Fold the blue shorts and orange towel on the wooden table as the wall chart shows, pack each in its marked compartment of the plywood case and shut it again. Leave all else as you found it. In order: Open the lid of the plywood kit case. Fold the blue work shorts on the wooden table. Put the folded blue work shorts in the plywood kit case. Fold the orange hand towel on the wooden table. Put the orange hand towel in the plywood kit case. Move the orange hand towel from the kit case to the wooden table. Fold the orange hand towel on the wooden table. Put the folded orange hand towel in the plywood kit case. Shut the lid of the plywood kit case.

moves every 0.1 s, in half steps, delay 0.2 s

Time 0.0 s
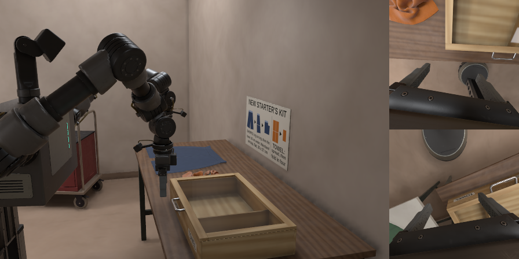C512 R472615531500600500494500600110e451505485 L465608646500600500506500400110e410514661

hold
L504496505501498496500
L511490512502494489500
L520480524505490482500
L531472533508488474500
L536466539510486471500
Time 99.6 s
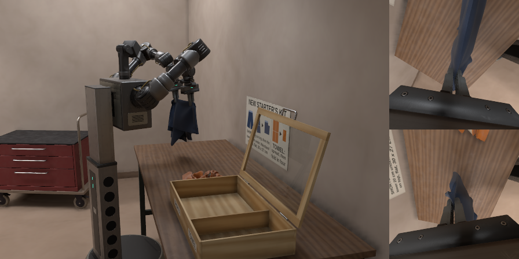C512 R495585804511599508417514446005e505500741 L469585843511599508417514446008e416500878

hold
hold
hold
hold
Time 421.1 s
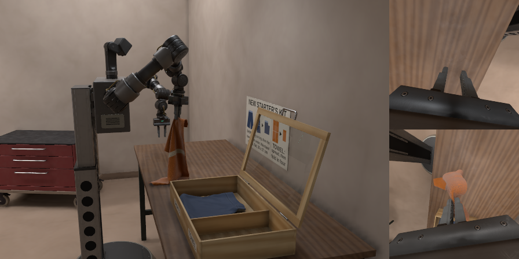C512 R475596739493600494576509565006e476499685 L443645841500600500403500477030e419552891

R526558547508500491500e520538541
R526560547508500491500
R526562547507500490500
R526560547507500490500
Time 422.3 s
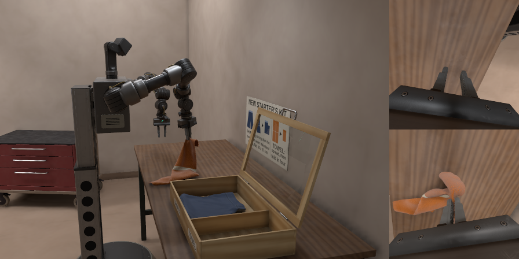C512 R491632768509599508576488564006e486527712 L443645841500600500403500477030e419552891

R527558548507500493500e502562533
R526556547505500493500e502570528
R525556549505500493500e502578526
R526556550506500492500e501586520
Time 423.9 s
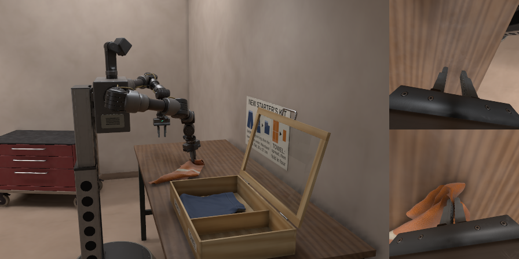C512 R495676797512599510575484564006e477580736 L443645841500600500403500477030e419552891

R497502498
hold
hold
R500500500500500500520
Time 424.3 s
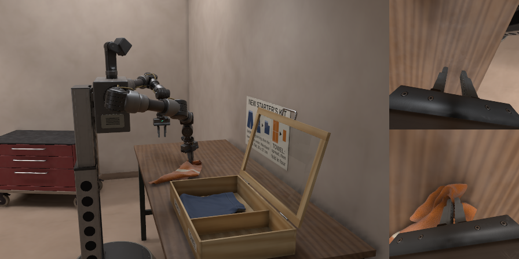C512 R493676797510599509576486564006e476580737 L443645841500600500403500477030e419552891

R500498500500500500539
R500496500
R500494500
R501488498
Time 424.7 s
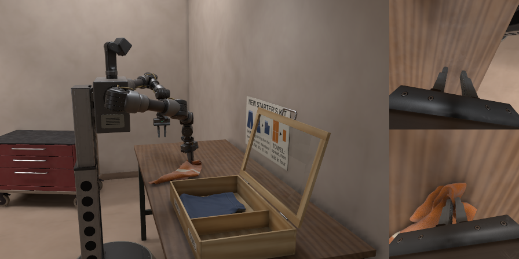C512 R493676797510599510576486564016e476580736 L443645841500600500403500477030e419552891

R501482498
R499482497500506500500
R498486496500514500500
R497486493501524498500
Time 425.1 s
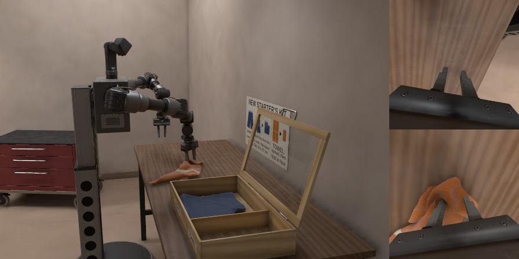C512 R493674797510599510576486564045e477579736 L443645841500600500403500477030e419552891

R496482492501530498500 L501500498
R497480491503534499500 L509500494500508500500
R498480489503536499500 L520500489499516497503
R498480489501536498500 L532500481499524497500
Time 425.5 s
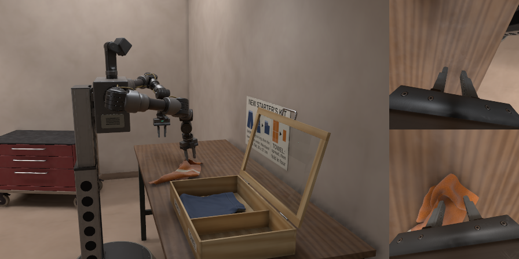C512 R493671795513599508585485550045e478577735 L443645841500600500403500477030e419552891

R497478491501536498500 L543502476498532496505
R497480491503536499500 L550502474498536496500
R497480491503536499500 L550502474498536496500
R497480491503536499500 L550500474499536494500
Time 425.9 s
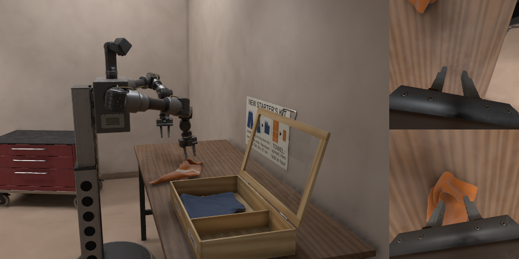C512 R492666793516599506596483524045e480576732 L451645837502600498400502499035e425552888

R497478491501534498500 L547502474499536494505
R496480488501534498500e503478502 L548502473499538494500
R495480489501534498500e502470504 L550502474498536496500
R496480488503536499500e504470501 L549500475498536496500
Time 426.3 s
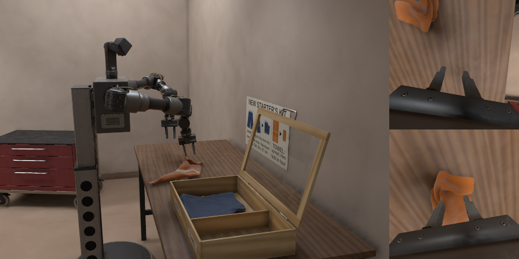C512 R492662791517598504598483502045e481576732 L460646832505600497402505521040e430553884

R496480485502534501500e504470501 L547500474499536494504
R495484472500532500500e508472491 L548502473499536494500e531496473
R492486458500530500500e515470481 L550502474499536494500
R489490442499526502500e523468467 L550500474498536496500
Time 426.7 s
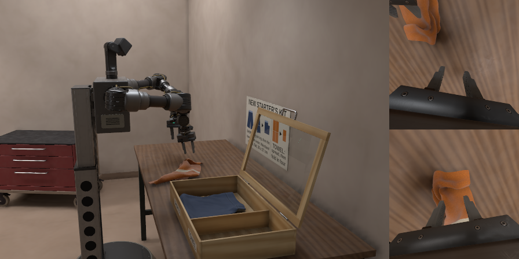C512 R491658789518598501596482478045e482570732 L469646827506600494411508545044e436553880

R487494428501520503500e529462454 L548502473498536496504
R484496418499516504500e531468448 L548502473499536494500
R483496413498516503500e528466446 L548504470499536494500
R482498410498518503500e528476442 L548512470498534496500
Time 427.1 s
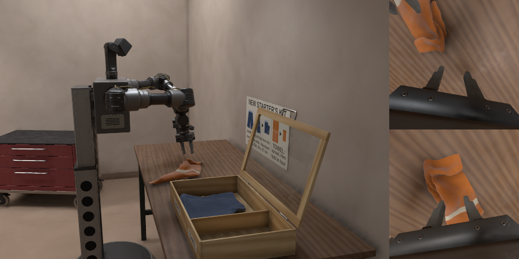C512 R489657777518598498591483462045e486563726 L480647822507599491426511566048e442553874

R483498408498518503500e526484438 L550520466498528496500
R483500408497518505500e523486438 L551532462499522497500
R485498409498516503500e519478440 L551538458499516497503
R485498409498516503500e518480439 L552546453498512499500
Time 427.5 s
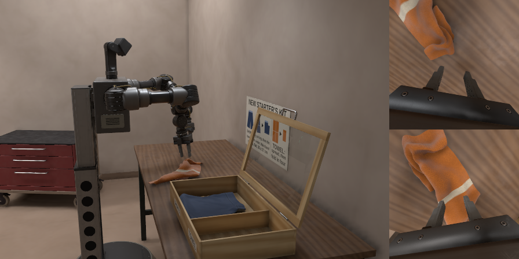C512 R485656759515599495586484452045e492558714 L489650816507599489442513580048e449554868

R482500410499518504500e517488434 L549550454500510500500
R484506414497518505500 L543542462501508498500
R485518419498516503500 L529532472501506498500
R488532429499516502500 L516516484
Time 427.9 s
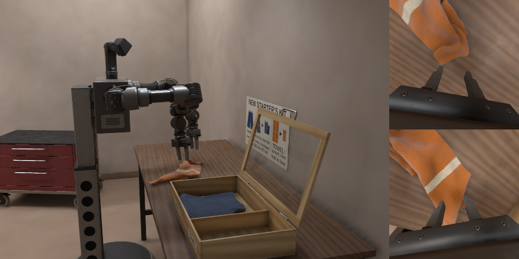C512 R482656738512599492579486441045e496555698 L501660806506599488450513586051e459562853

R490542437499516502500
R494544452499514502500
R498538467500510500500
R499524484500506500500e500528483
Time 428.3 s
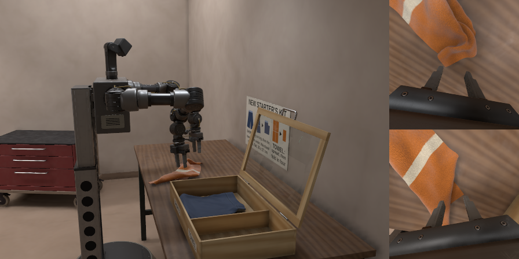C512 R480663727510599491573486433045e498559690 L503662804507599488451514586051e460564851

R499510494e500518490
hold
hold
hold
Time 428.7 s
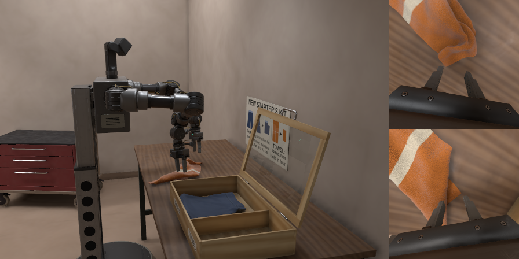C512 R480667724510599490571486431045e498565686 L503662804507599488451514586051e460563851

R500500500500492500500 L501502498500496500500
R500502500501484503500 L501504498501490503500
R500504500501474503500 L501508496502484504500
R502506501502468504500 L500510493503480502500
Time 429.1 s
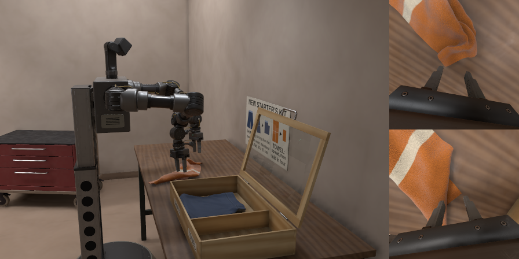C512 R480667724510599491573486433045e498565686 L503662804507599488450514585051e460564851

R502506501502464504500 L501512491503478502500
R503506499501462506497 L503510492503478502500
R500506500501462506500 L503510492502478504500
R500506500501462506500 L500512493502478504500
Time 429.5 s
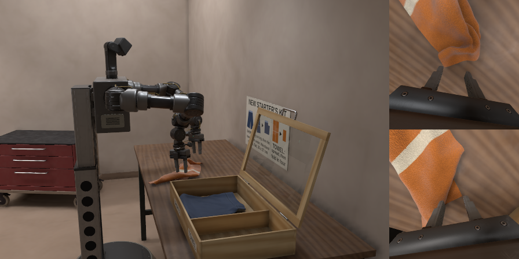C512 R480668724509599494586489451045e498566684 L503664803506599491438511578051e461566848

R500506500501464503500 L499512494502478504500
R500506500501462503500 L500512493503478502500
R500506500501462506500 L503512492503478502500
R500506500501464506500e501496491 L502512494505478503500
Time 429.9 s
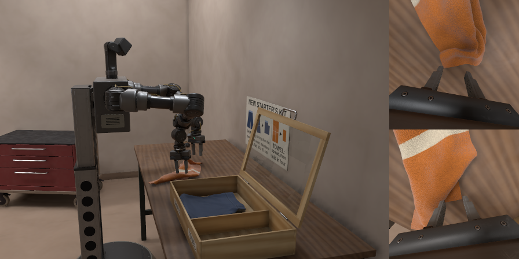C512 R481669724507600496597492475042e498566682 L503667802505600493426508567051e462568845

R502506501501464506500 L500512493504478505500
R502506501502462504500 L501510491502478504500
R502506501502462504500 L502510494503478502500
R500506500501462506500 L502512494503480502500
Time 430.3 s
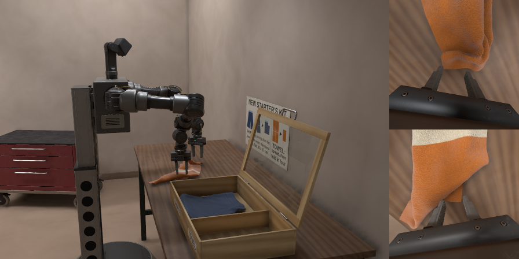C512 R481671724504600498600496501042e498566680 L504669800503600496417504555051e463571841

R500506500501462506500 L501512491503478502500
R499506497502464504500 L500512493502478504500
R499504497501470503500 L499508494502482504500
R500504500501478503500 L501506496503488502500
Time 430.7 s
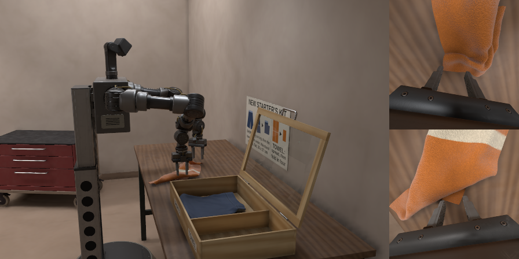C512 R481672724501600500596499527042e498566679 L504671799501600499409502542051e464574838

L499502497502494501500
R500500500500496500500 L500502500
hold
hold
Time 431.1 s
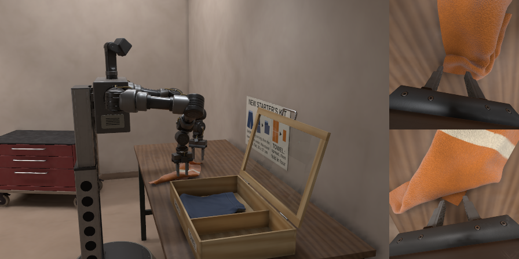C512 R481673724500600500592500540042e498566678 L504672798500600500406500535051e465575835

hold
R499516502 L496516499
R499530502 L496530499
R497534501 L496534499e498516492
R500528500 L500526500
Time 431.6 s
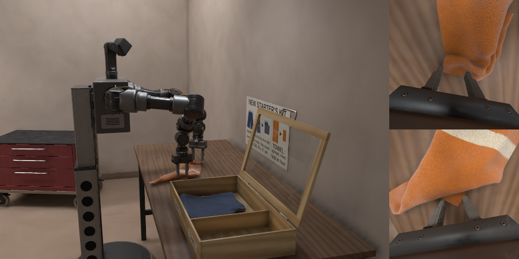C512 R481675724500600500592500540042e498567678 L504674798500600500406500535051e465576835

R500520500 L500520500
R500514500 L498514499
R500508500 L498508499
R498508499 L500508500
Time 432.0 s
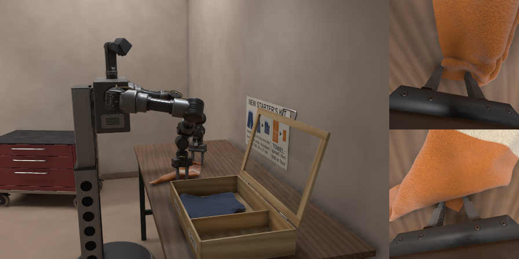C512 R481680724500600500592500540042e497572679 L503680798500600500406500535051e465579833

L500508500
hold
R500506500
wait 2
R500506500499500502490 L500506500500500500490
R500506500499500502490 L500506500500500500490
R500506500500500500490 L500506500500500500490
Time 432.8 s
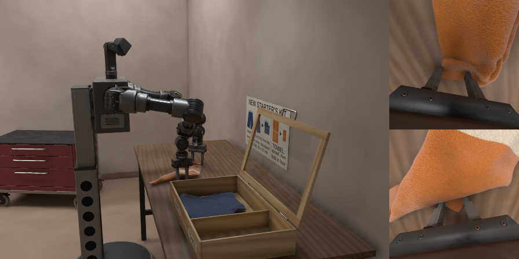C512 R481680724500600500592500540042e497572679 L503680798500600500406500535051e465580833

R498506499500500500504
R498506499500500500497 L497506501501500503492
hold
hold
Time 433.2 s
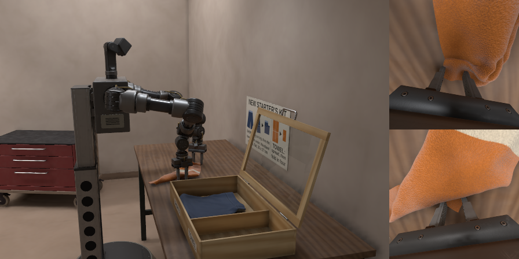C512 R481680724500600500592500540036e497572679 L504680798501600500406501535042e465580833

L499508502
hold
hold
R501506498500500500490 L499506502500500500493
R501506498500500500490
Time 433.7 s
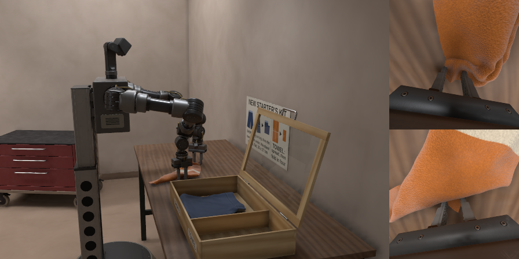C512 R481680724500600500592500540030e497572679 L504680798500600500406500535034e465580833

R501506498499500502504
hold
R500506500500500500490 L499506502501500503490
R500506500500500500490 L499508502501500503490
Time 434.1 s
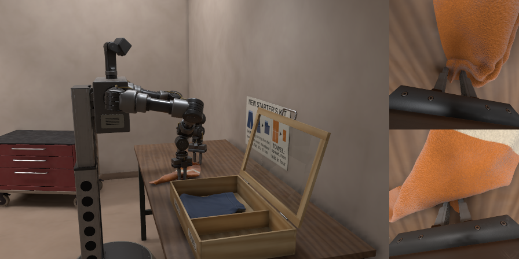C512 R481680724500600500592500540024e497572679 L504680798501600500406501535028e465580833

L499508502502500501503
R501506498500500500503
R501506498500500500496 L499506502500500500490
L499506502499500502490
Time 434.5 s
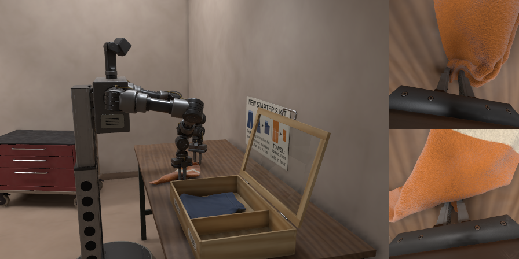C512 R481680724500600500592500540015e497572679 L503680798500600500406500535022e465580833

L499506502499500502490
L500506500502500501500
hold
hold
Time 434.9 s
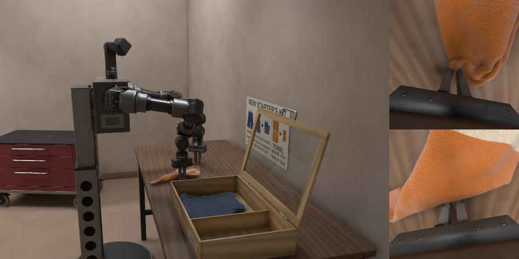C512 R481680724500600501592500540012e497572679 L503680798500600499406500535013e465580833

hold
R499506497499500502494 L499506502499500502493
R499506497499500502494 L499508502499500502493
R501506498500500500496 L499508502500500500493
R501506498500500500503
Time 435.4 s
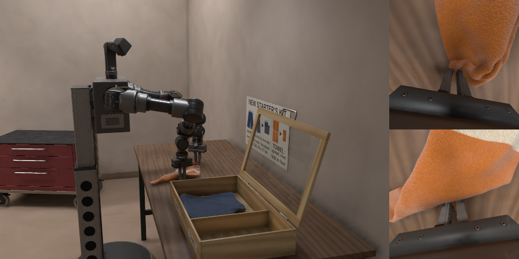C512 R481680724500600500592500540011e497572679 L503680798500600500406500535013e465580833

R500506500500500500495
L500506500
hold
hold
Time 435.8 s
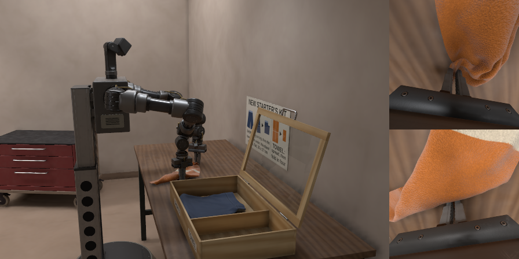C512 R481680724500600501592500540006e497572678 L503680798501600500406501535009e465580833

hold
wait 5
R504496491500498500500 L497492501
R509484480500496500500 L496474502499498502500
R516470467499494502500 L494452505500494500500
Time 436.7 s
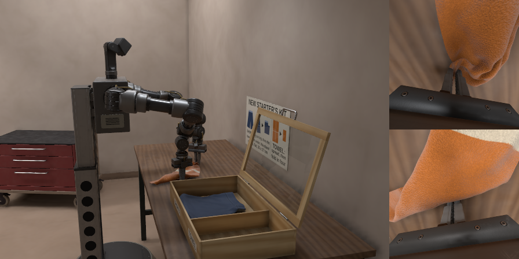C512 R481680724500600501591500541004e497572678 L503679798500600500406500535008e465579833

R517456461499490502500 L489434505500492500500
R518444464500490500500 L485424507500490500500
R514440469500490500500 L481426506500488500500
R514438476500492500500 L481428506500486500500e496446527
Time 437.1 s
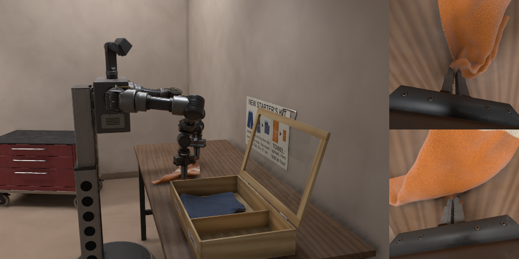C512 R484673718500600500589500545004e498567672 L502670799500600500405500531008e464574837

R511436481498492499500 L481428506499488502500e498430520
R510434482498492499500 L480428508501488503500
R509434484500494500500 L475430507501486503500
R510434482499494502500 L474432506502486501500e490428518
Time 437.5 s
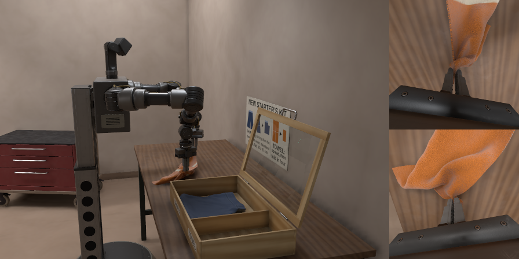C512 R487660713500600500587500550004e497556665 L498655800500600500403501523008e463563843

R510434482499492502500 L472432505499486502500e489410509
R507434483499492502500 L466432503501484503500
R503434482501494503500 L462434503499484504500e484436513
R498434482501494503500 L459436503501484506500e481436514
